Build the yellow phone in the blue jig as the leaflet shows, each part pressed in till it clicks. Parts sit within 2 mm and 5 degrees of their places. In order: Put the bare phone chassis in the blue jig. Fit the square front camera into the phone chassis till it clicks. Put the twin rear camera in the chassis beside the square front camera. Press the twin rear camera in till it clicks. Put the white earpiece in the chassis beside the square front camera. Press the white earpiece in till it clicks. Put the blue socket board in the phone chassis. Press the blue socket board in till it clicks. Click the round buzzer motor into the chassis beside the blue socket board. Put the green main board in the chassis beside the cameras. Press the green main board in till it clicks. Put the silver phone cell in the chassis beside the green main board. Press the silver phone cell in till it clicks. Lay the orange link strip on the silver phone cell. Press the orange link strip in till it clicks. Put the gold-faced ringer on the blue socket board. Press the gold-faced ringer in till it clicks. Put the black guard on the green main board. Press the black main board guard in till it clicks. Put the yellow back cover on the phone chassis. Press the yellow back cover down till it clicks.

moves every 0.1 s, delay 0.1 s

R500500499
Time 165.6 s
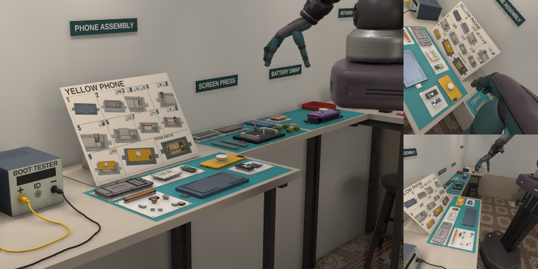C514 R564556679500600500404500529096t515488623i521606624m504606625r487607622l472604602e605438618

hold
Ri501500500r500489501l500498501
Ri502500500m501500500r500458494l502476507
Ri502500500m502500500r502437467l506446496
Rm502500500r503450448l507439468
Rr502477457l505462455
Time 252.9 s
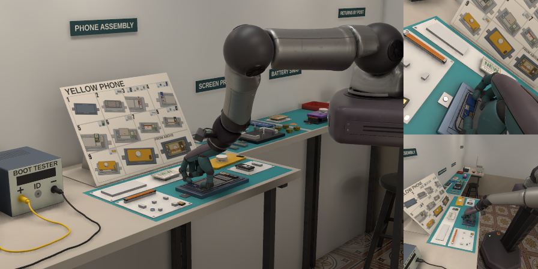C514 R497634625496600495427500568020t516521607i517569606m507544564r490542557l478541552e525533539

hold
hold
hold
hold
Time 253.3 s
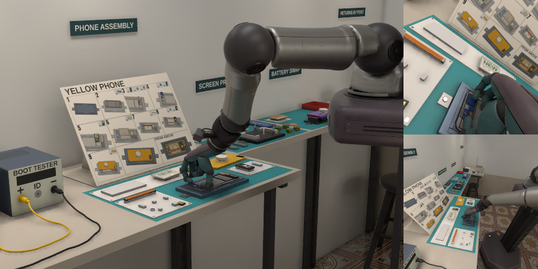C514 R498634625495600495429500570019t516522607i517568606m507544564r490542557l478541552e525532539

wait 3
R500499501500504500500
R500499501500507500500
hold
hold
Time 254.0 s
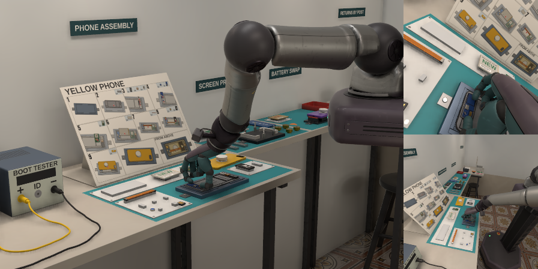C514 R498634625495600495432500573019t516522607i517568606m507544564r490542557l478541552e525531539

hold
hold
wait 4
Ri500501500m500500501l500500501
Rt500499500i499505501m500499504r500499504l501499503
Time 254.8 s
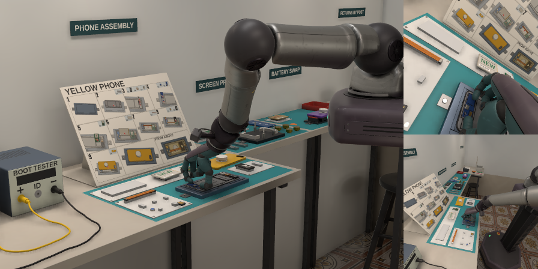C514 R498634625495600495433500575019t516522607i517568606m507544564r490542557l478541552e526530539

Rt499495500i499509501m500498508l500499503
Rt498493500i498510501m500499508r500499507l501498505
R500499501t499495501i498512502m500500506l500499504
Rt500497500i498513502r500499504l501499504
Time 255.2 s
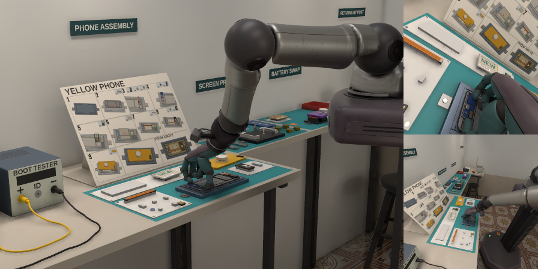C514 R498634625495600495433500575024t515517607i517569606m507543573r490541563l479539557e526530539

Rt501498500i498514502r500500502l500500502
Ri498516502
Rt501497500i497517502
Ri497518502
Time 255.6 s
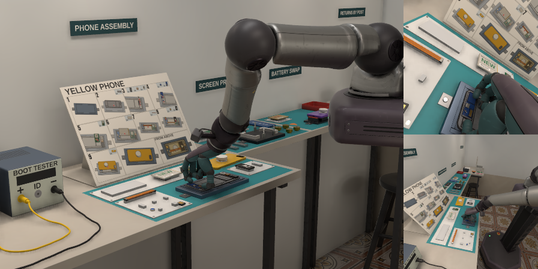C514 R498634625495600495433500575025t515517607i517571606m507543574r490540566l479539559e526530539

Ri497519502
Rt501495500i497520502
Ri497522502
Rt501494500i497523502
R498499503500501501500i497524502
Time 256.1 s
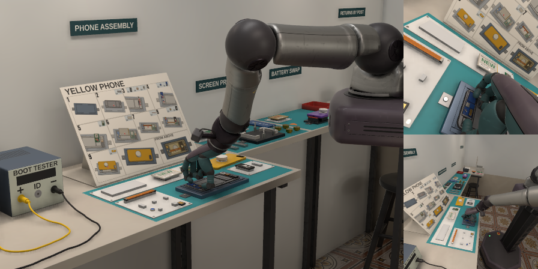C514 R498634625495600495433500574025t516518607i517572606m507543574r490540566l478539559e526530538

Rt501493500i497525502
Rt501492500i496526502
Rt501491500i496527502
Ri496528502
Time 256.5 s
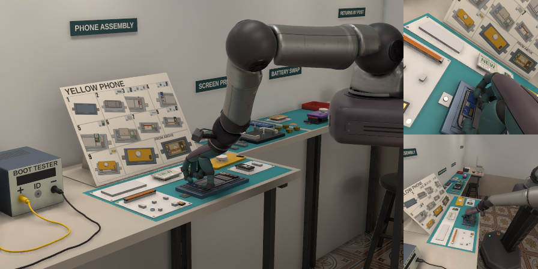C514 R498633624495600496433500575025t516519607i517573606m507543574r490540566l478539559e526530538

Rt501490500i496529502
R500500501t500501499i501492500
Rt500503499i503481500
Rt499504498i502481499
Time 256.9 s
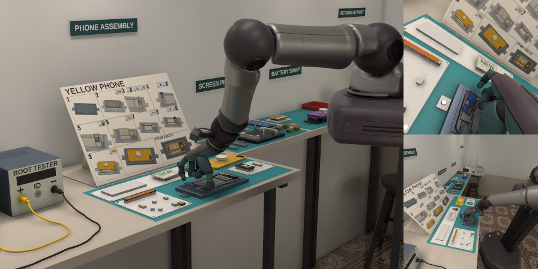C514 R497633626495600495434500575045t516511608i513598608m507543574r490540566l478539559e526530539

Rt499503499i501490499
hold
hold
Ri500499500
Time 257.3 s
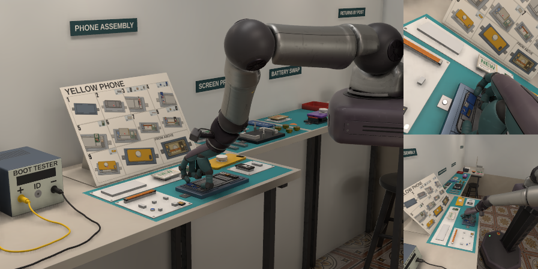C514 R497633625495600495434500575031t516516607i516579608m507543574r490540566l478539559e526530539

R502500501
hold
hold
hold
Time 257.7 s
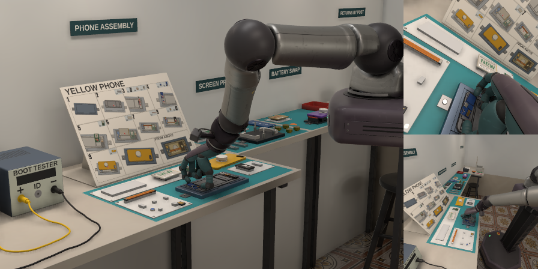C514 R497634625495600496434500575030t516516607i516578608m507543574r490540566l478539559e526530539

R502494502
R502489502
R503484504
R503483504
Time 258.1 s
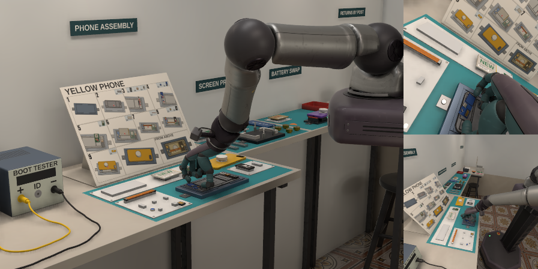C514 R498632626495600496434500575030t516516607i516578608m507543574r490540566l478539559e526529539

R503486504
hold
hold
hold
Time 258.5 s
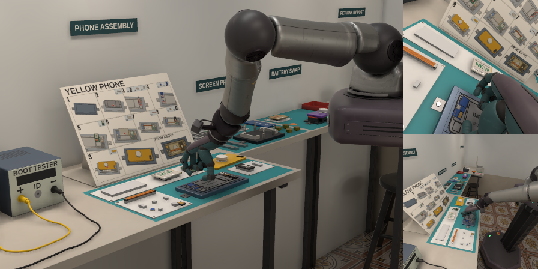C514 R498628627495600496434500575030t516516607i516578608m507543574r490540566l478539559e526525539

hold
R499499500501487500500t501505500i501494500e497509503
R498499499501474500500t502512499i502488500
R497500498502463500500i502488500
